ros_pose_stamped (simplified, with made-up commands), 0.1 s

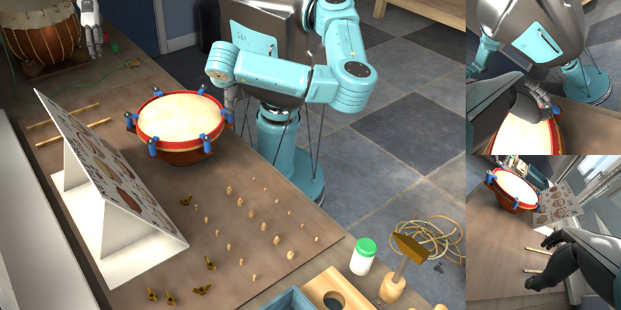R 515 -317 204, 0 0 -100, 63 78 0, 79, tips 15 1 124, 23 93 125, 6 97 125. L 416 155 160, 0 -2 -100, 71 70 -2, 15, tips 14 -32 124, 24 -60 126, 6 -62 126. Base. Camera 1046 800 790, -52 -53 -67, -71 71 -1
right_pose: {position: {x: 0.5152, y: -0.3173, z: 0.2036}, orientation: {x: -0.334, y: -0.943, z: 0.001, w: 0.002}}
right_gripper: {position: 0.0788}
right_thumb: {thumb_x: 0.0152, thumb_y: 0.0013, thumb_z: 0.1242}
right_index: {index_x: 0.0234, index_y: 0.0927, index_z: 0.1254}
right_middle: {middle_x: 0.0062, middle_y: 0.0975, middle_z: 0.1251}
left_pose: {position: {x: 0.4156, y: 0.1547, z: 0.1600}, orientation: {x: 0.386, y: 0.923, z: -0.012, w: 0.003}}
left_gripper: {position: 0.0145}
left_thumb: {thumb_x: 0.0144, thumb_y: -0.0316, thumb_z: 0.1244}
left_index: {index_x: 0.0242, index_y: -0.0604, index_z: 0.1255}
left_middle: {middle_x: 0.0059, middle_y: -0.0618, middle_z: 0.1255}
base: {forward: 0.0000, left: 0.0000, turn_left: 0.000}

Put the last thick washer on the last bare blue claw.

right_pose: {position: {x: 0.5400, y: -0.2969, z: 0.1916}, orientation: {x: -0.355, y: -0.935, z: 0.001, w: 0.002}}
right_gripper: {position: 0.0581}
right_thumb: {thumb_x: 0.0152, thumb_y: 0.0143, thumb_z: 0.1242}
right_index: {index_x: 0.0234, index_y: 0.0807, index_z: 0.1254}
right_middle: {middle_x: 0.0062, middle_y: 0.0855, middle_z: 0.1251}
left_pose: {position: {x: 0.4170, y: 0.1561, z: 0.1850}, orientation: {x: 0.377, y: 0.926, z: -0.012, w: 0.003}}
left_gripper: {position: 0.0177}
left_thumb: {thumb_x: 0.0144, thumb_y: -0.0296, thumb_z: 0.1244}
left_index: {index_x: 0.0239, index_y: -0.0620, index_z: 0.1253}
left_middle: {middle_x: 0.0059, middle_y: -0.0634, middle_z: 0.1252}
base: {forward: 0.0000, left: -0.0001, turn_left: 0.000}
